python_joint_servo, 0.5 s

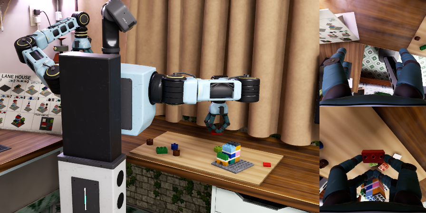R joints 88 64 -95 99 -93 82 -85, 484 -318 851, 1 0 -100, 51 -86 1, 41, tips 19 -27 130, 19 30 131, -19 6 125, -19 -5 125. L joints 126 63 -100 91 107 -112 120, 452 350 1106, 0 0 -100, 0 -100 0, 112, tips 19 66 131, 19 -66 131, -19 -66 131, -19 66 131. Torso joints 632. Base. Camera -1283 -651 1453, 91 32 -27, 33 -94 1
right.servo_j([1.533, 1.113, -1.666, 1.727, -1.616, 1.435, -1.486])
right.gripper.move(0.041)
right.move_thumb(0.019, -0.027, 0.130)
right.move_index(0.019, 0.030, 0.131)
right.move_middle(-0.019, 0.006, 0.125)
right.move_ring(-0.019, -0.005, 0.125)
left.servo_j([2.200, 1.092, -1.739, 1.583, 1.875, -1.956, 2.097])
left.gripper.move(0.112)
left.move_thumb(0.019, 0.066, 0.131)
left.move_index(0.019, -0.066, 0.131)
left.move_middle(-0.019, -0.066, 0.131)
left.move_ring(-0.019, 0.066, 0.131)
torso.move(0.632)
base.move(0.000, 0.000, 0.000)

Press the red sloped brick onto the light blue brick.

right.servo_j([1.570, 1.610, -1.603, 2.172, -1.593, 1.542, -0.763])
right.gripper.move(0.026)
right.move_thumb(0.019, -0.004, 0.123)
right.move_index(0.019, -0.006, 0.117)
right.move_middle(-0.019, -0.003, 0.120)
right.move_ring(-0.019, 0.004, 0.120)
left.servo_j([2.199, 1.090, -1.739, 1.581, 1.873, -1.955, 2.096])
